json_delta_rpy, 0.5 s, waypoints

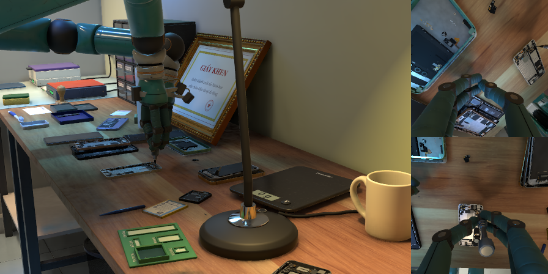R 511 -95 67, 1 0 -100, 9 -100 0, 4, tips 0 -10 145, 12 9 146, -12 13 145. L 563 42 38, -28 -12 -95, -70 -65 29, 0, tips 0 6 145, 12 -4 146, -12 -3 146. Base. Camera 71 -1256 391, 43 87 -25, 89 -45 -2

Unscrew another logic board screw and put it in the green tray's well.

{"right": {"position": {"x": 0.0, "y": 0.0, "z": -4.0}, "grip": 0.00, "thumb": {"thumb_x": 0.0, "thumb_y": 14.3, "thumb_z": -7.1}, "index": {"index_x": 0.0, "index_y": -5.4, "index_z": -2.4}, "middle": {"middle_x": 0.0, "middle_y": -17.0, "middle_z": -8.0}}, "left": {"position": {"x": 0.0, "y": 0.0, "z": -0.2}, "grip": 0.01, "thumb": {"thumb_x": 0.0, "thumb_y": -1.8, "thumb_z": -0.7}, "index": {"index_x": 0.0, "index_y": 1.5, "index_z": -0.8}, "middle": {"middle_x": 0.0, "middle_y": 1.6, "middle_z": -0.5}}, "base": {"forward": -0.4, "left": 0.2, "turn_left": 0.0}}
